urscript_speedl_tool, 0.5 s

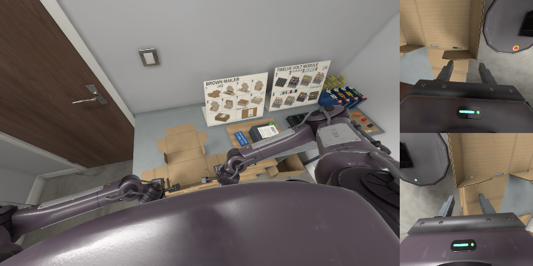R 97 724 174, -6 97 22, -24 -23 94, 58. L -183 724 110, -3 97 22, 18 23 -96, 61. Base. Head -12 58. Camera 778, 0 85 53, 100 0 0

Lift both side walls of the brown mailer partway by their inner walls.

speedl(in_tool([-0.090, 0.020, -0.006, 0.03, 0.41, -1.44]), a=5) # right
rq_move(120) # right
speedl(in_tool([-0.093, -0.022, -0.007, -0.03, 0.41, 1.44]), a=5) # left
rq_move(114) # left
set_base([0.000, 0.000, 0.000])
set_head([0.00, 0.00])
